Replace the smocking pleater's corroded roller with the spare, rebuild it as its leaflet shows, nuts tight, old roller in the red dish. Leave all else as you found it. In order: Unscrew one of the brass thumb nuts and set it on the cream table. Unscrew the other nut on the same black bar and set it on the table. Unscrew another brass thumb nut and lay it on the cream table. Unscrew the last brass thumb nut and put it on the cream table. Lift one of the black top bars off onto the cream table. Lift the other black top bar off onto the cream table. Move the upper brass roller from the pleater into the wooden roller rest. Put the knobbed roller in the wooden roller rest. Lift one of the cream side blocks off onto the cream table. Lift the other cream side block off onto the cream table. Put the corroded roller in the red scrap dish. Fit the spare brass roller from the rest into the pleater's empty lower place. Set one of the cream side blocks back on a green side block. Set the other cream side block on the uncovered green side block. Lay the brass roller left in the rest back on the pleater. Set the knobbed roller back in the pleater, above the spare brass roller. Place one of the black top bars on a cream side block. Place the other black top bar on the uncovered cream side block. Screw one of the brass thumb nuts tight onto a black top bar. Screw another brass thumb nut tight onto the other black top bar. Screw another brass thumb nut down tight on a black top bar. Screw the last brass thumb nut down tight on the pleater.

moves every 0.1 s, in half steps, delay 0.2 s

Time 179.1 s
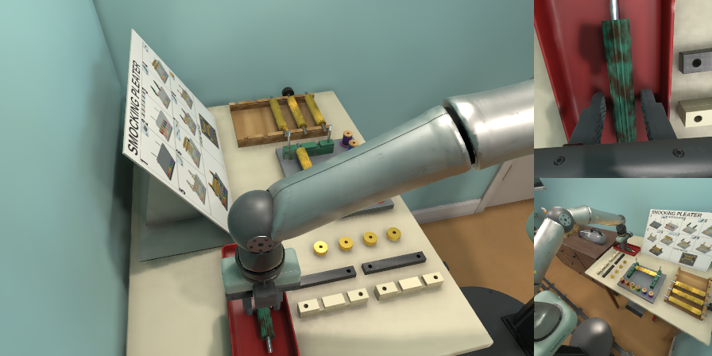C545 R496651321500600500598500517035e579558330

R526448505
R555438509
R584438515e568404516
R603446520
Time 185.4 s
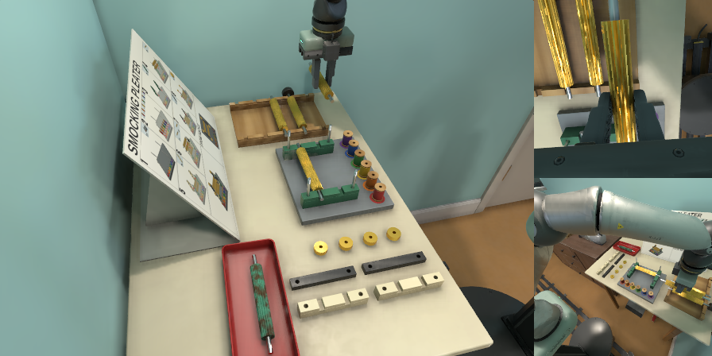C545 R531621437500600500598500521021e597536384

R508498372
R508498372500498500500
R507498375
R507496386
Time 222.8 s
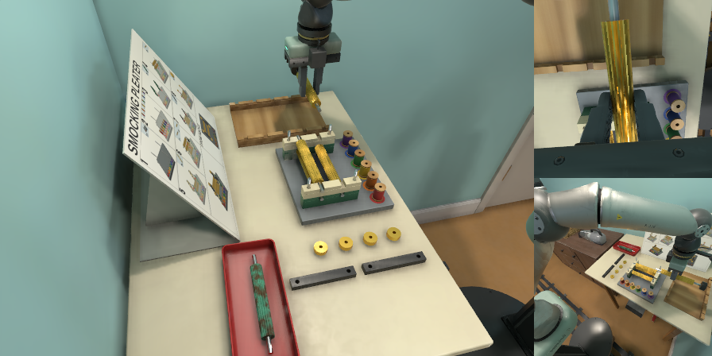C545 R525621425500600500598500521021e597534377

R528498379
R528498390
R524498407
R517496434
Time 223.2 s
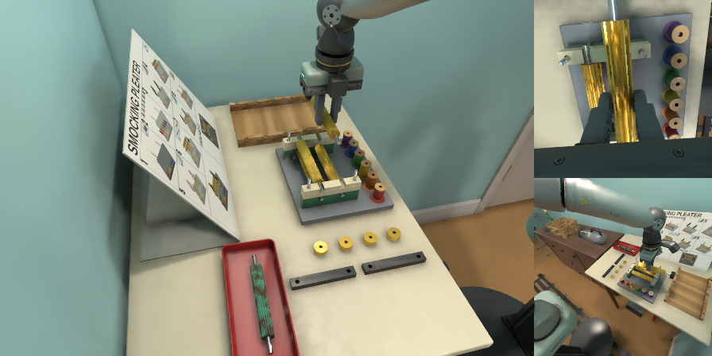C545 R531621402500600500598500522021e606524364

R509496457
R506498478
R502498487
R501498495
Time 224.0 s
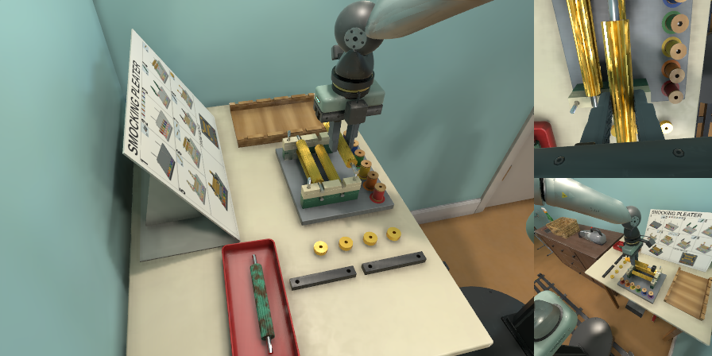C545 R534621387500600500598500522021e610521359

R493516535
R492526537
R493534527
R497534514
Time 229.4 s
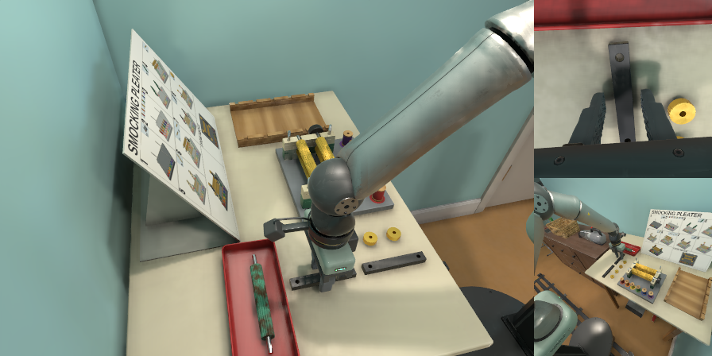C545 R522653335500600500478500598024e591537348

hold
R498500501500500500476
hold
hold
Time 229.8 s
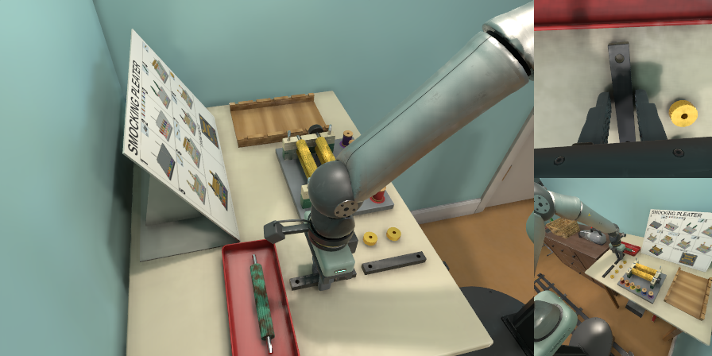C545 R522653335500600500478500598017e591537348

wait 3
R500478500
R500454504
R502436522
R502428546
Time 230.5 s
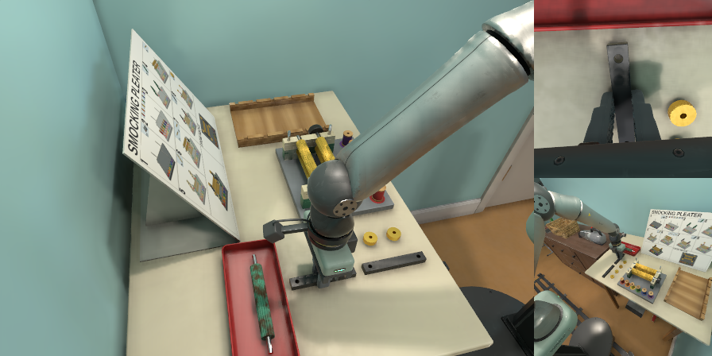C545 R522648335500600500478500598017e593535349

R501424572
R501426592
R501434604
R501442611
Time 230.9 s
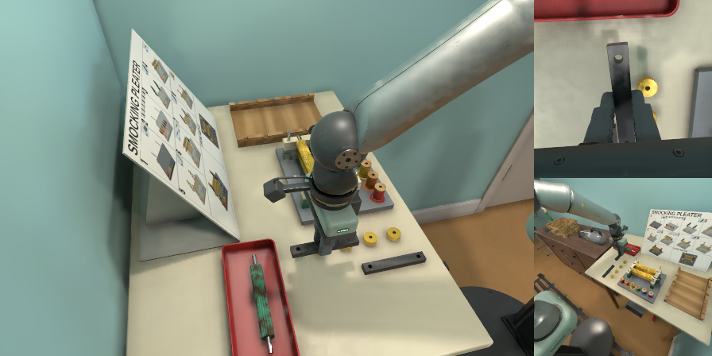C545 R522632350500600500478500598017e600528356

R500456617
R502470620
R501482623
R503490622
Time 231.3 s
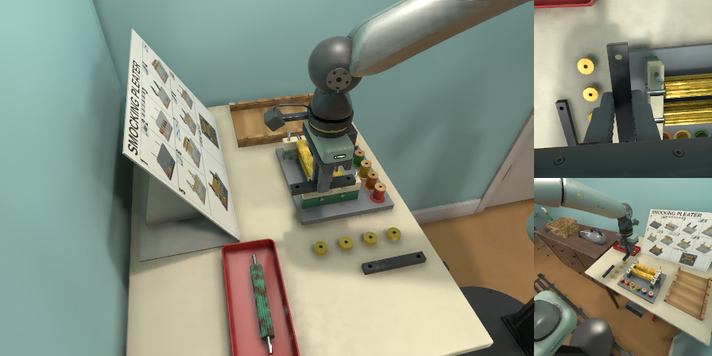C545 R522622375500600500478500598017e604526365

R501494611
R501496592
R499496566
R500498542
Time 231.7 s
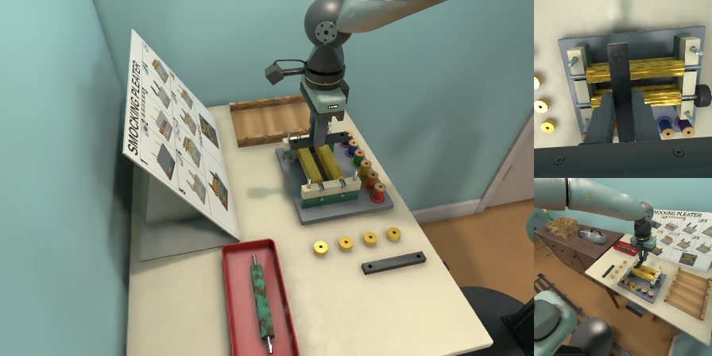C545 R523620399500600500478500598017e603528375

R500498523
R500498512
R500498504
hold
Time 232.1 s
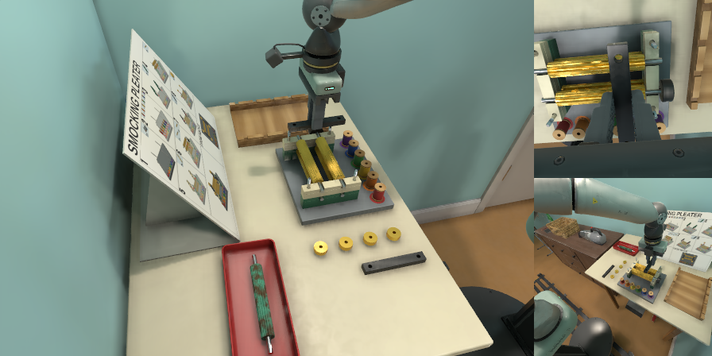C545 R523620406500600500478500598017e603529377

R500500500
hold
R499500503
R498500513
R494502525
R493508535
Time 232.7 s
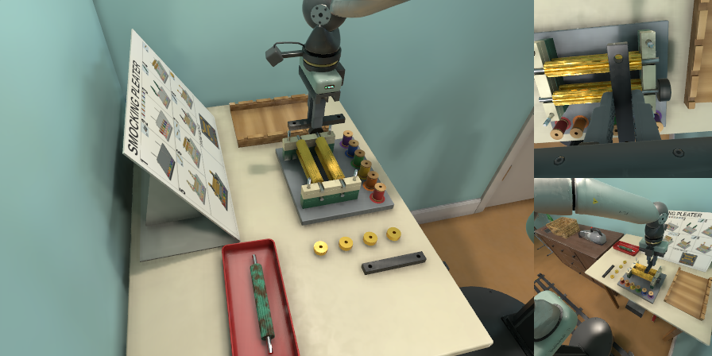C545 R523620406500600500478500598017e603530378

R492514537
R493520527
R497526514
R500524504
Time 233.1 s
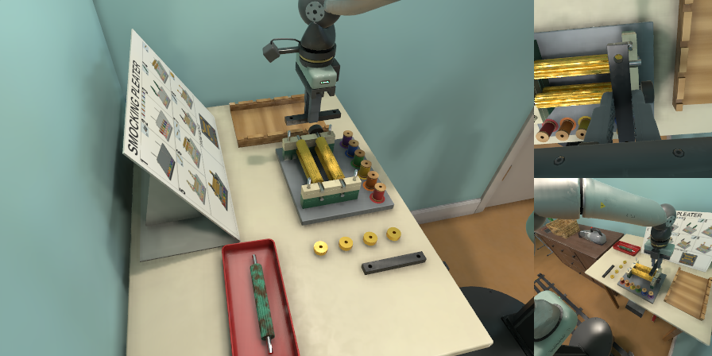C545 R521623414500600500478500598017e600533382

R501522502
R500520500
R499518498
R499518498
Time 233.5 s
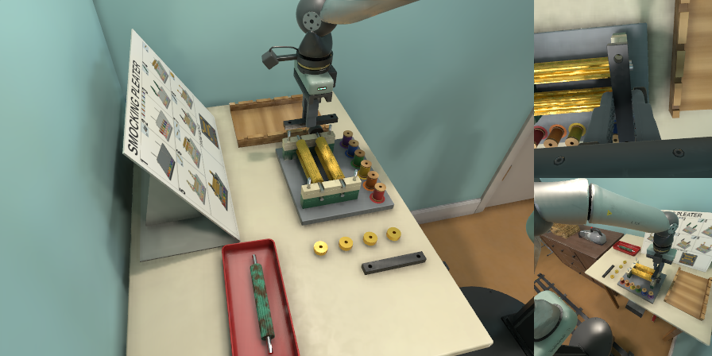C545 R521628415500600500478500598017e598535383

R500518500
R500518500
R500516500
R500510500
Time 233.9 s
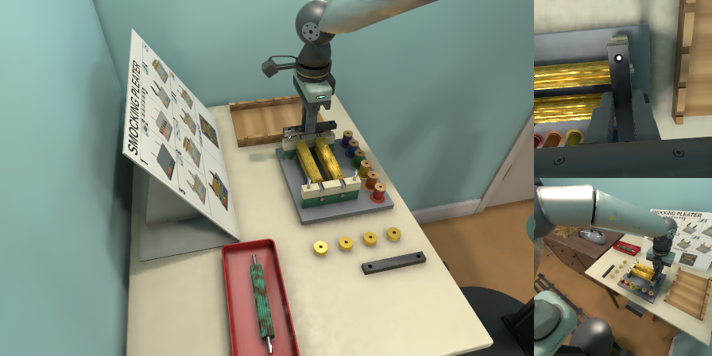C545 R521632415500600500478500598017e597536383

hold
R500500500
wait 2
R500500500
R500502500
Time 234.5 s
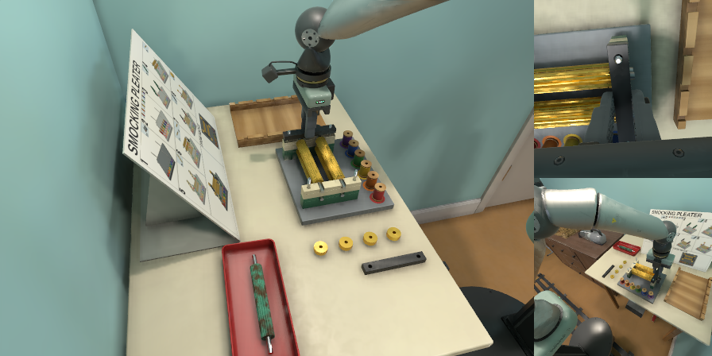C545 R521633415500600500478500598017e597537383

R501508502
R500514500
R500510500
hold
hold
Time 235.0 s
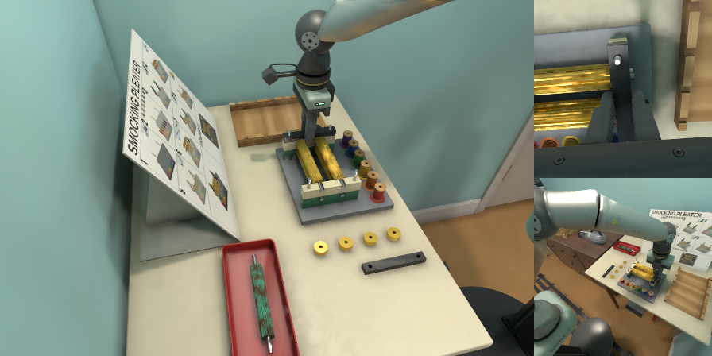C545 R521635415500600500478500598017e596537384

R500502500500500500518
hold
hold
hold
R500494500
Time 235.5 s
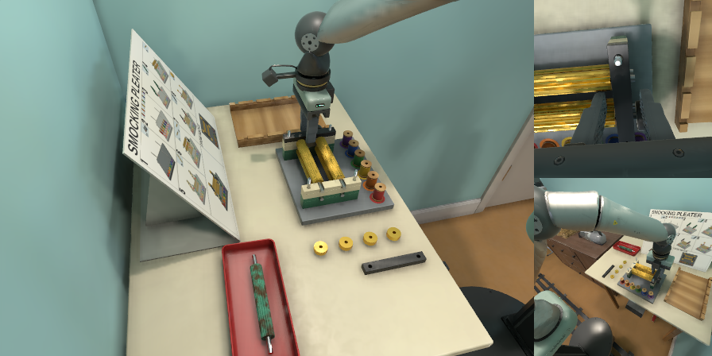C545 R521636415500600500478500598035e596537384

R500484500
R500474500
R500464500
R504458488
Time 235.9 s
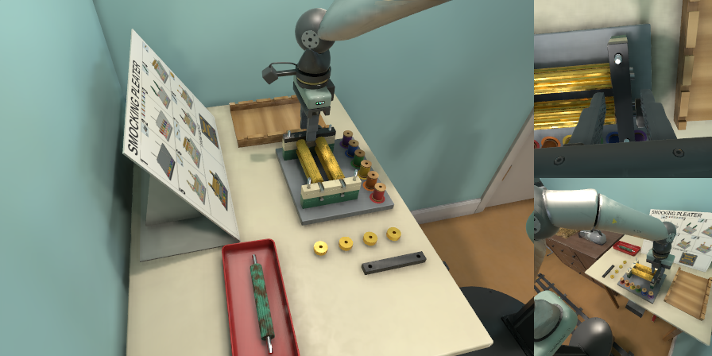C545 R521631415500600500478500598035e597536383

R517452466
R530460438
R542480414
R549496399
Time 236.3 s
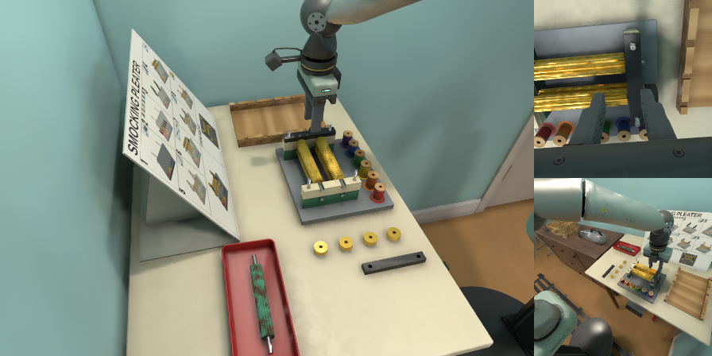C545 R525623408500600500478500598035e603529378

R551500395
R551500395
R551502395
R552510397
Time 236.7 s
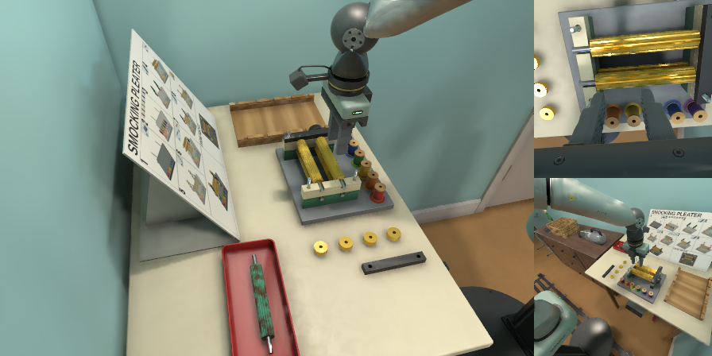C545 R536623385500600500478500598035e613520368

R551520398
R548534401
R548548404e508494479
R544554413
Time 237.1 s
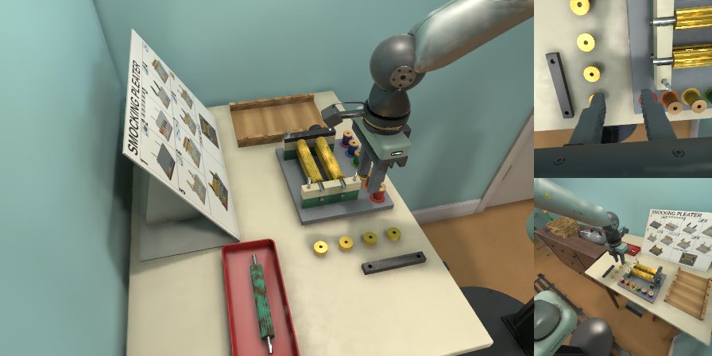C545 R548629359500600500478500598035e620516359

R538554424
R530544440
R520530460
R512518477
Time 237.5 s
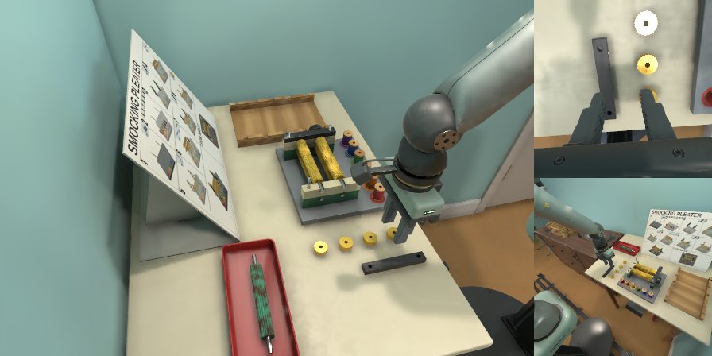C545 R556639344500600500478500598035e619516355

hold
hold
hold
hold
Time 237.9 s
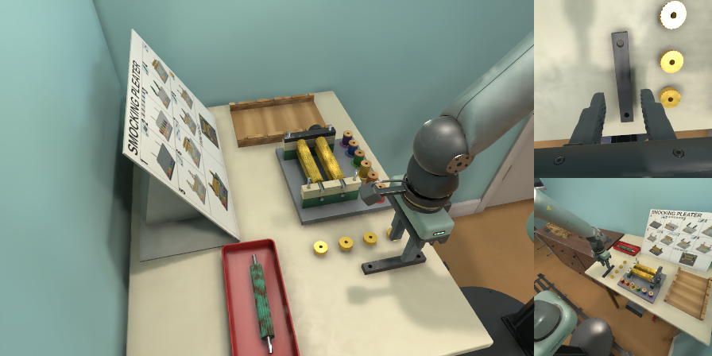C545 R557641342500600500478500598035e618516354

R500518500
R500536500
R498548501
R500546500
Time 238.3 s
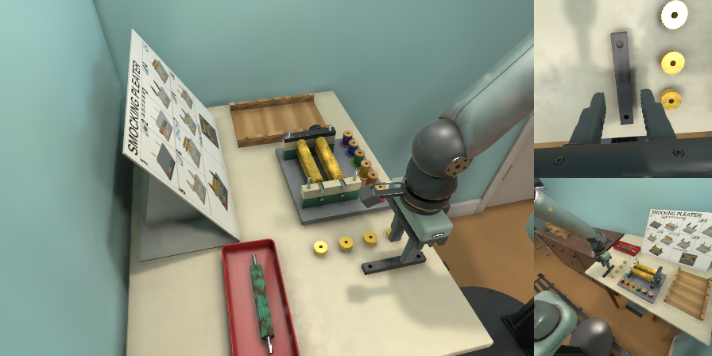C545 R557646342500600500478500598035e615518354

R500538500
R500524500500500500489
R500510500
R499504498
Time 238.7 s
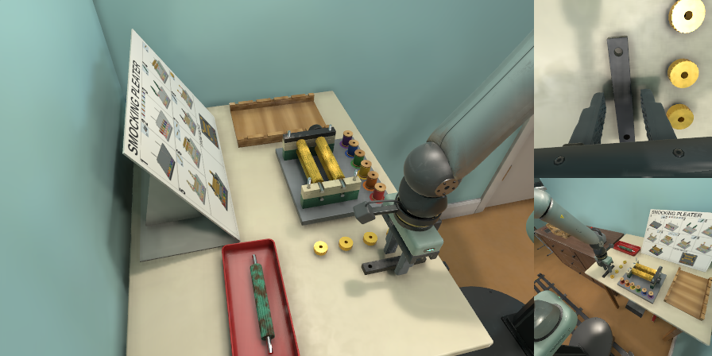C545 R557653343500600500478500598024e609521353

hold
R498500501500500500476
hold
hold
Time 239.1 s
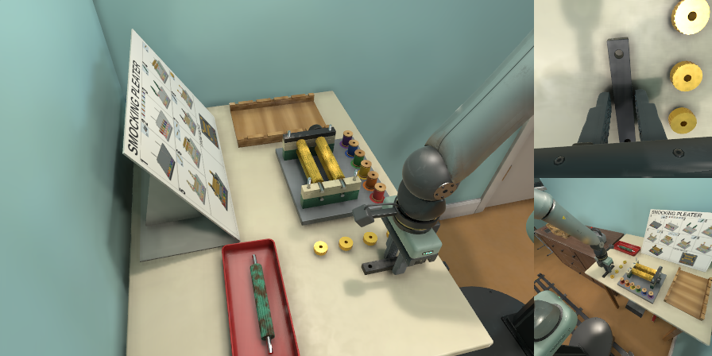C545 R556653343500600500478500598017e609522353

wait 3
R502478499
R498454501
R488438514
R472434531
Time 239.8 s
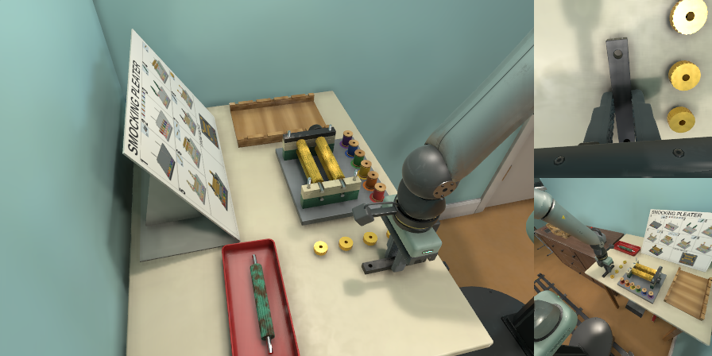C545 R556648343500600500478500598017e612519353

R455432550
R443436564
R435438571
R439440569
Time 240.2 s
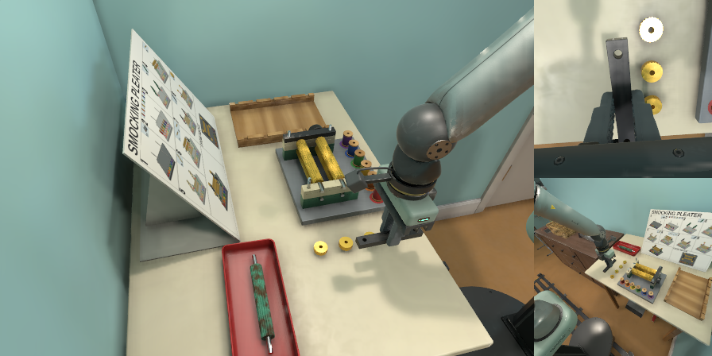C545 R549635351500600500478500598017e617517358

R447450560
R456462547
R468474533
R481484523
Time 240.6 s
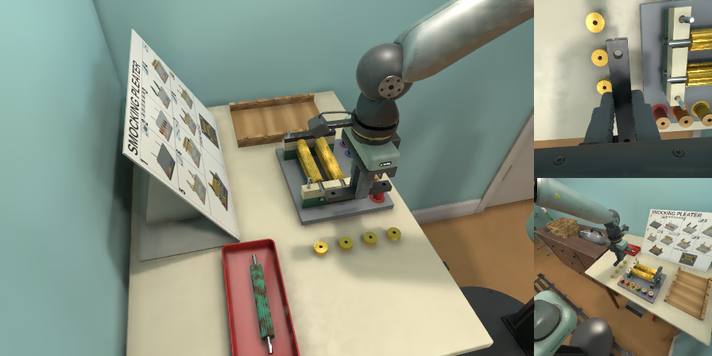C545 R537623365500600500478500598017e614519362

R489492513
R492496507
hold
hold
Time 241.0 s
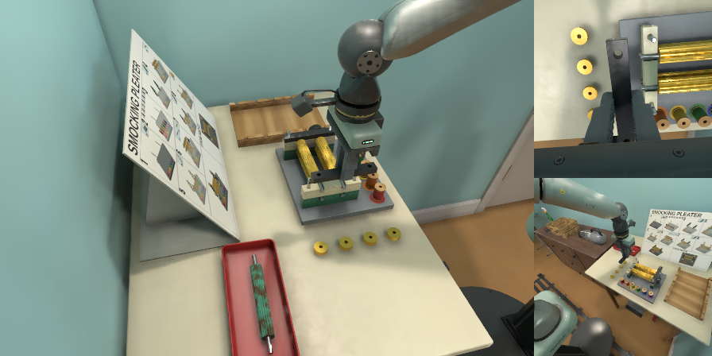C545 R532620369500600500478500598017e612520363

hold
R498500513
R495502526
R492508537
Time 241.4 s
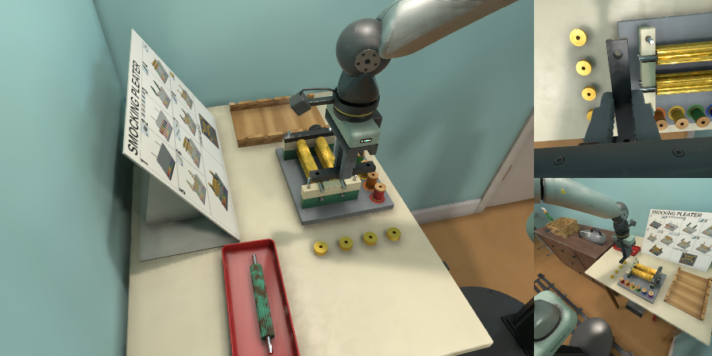C545 R532620371500600500478500598017e612520364

R492512537
R493520527
R497526514
R498524504
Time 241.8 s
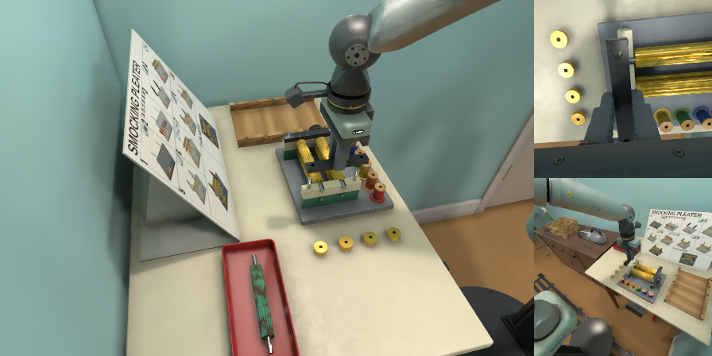C545 R530624378500600500478500598017e610522367

R500520500
R500520500
R500520500
R500518500
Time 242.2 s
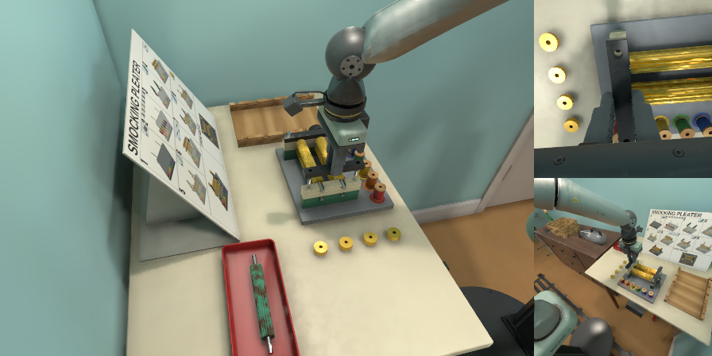C545 R530629378500600500478500598017e607524367

R500518500
R500518500
R500516500
R500510500
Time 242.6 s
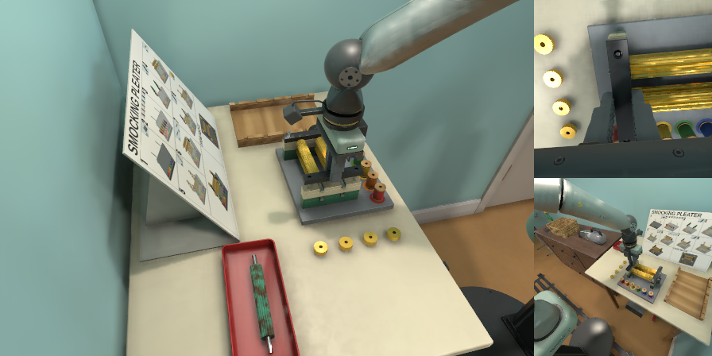C545 R530632378500600500478500598017e606525368

hold
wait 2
R501500497
R501502497
R500508500
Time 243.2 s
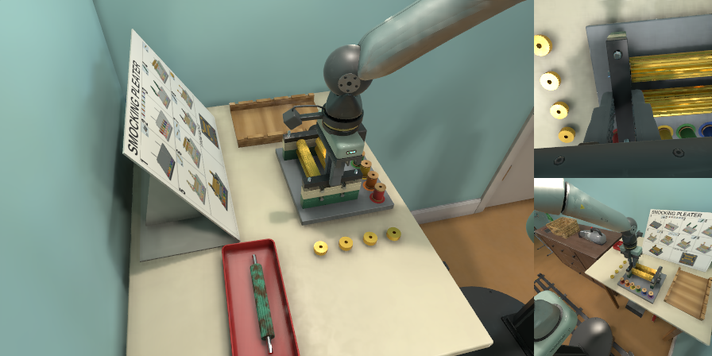C545 R530634378500600500478500598017e605525368

R500514500
hold
hold
hold
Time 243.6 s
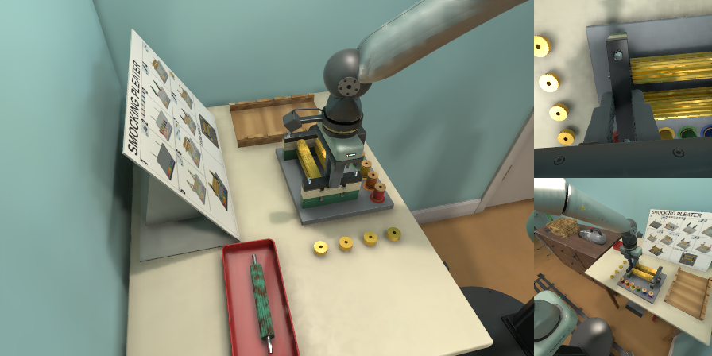C545 R530636378500600500478500598017e604526368

R500502500500500500518
hold
hold
hold
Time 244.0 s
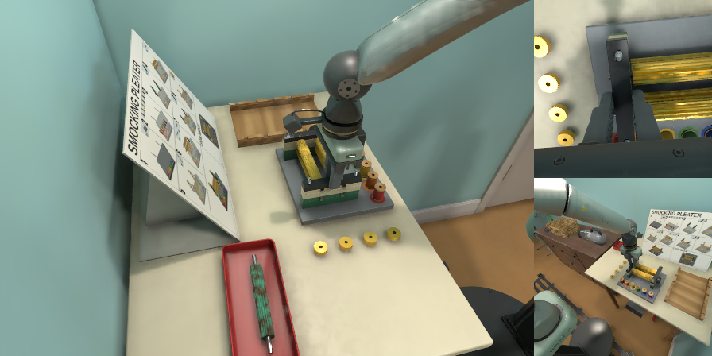C545 R530636378500600500478500598035e604526368

R500494500
R500484500
R500472500
R500464500
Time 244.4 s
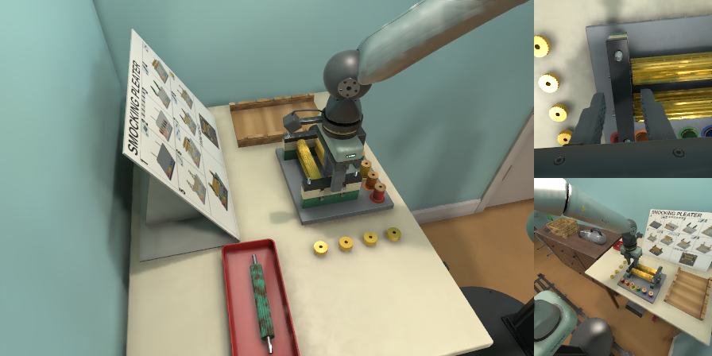C545 R530634378500600500478500598035e605525368

R503456486
R510450462
R514472434
R518516413
